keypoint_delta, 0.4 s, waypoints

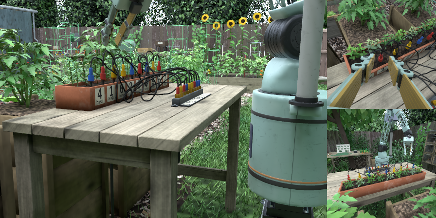R -186 -29 1263, -41 70 59, 83 1 57, 40. Camera 228, 0 18 98, 100 -1 0

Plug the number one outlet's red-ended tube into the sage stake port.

R500478498486503488519502510
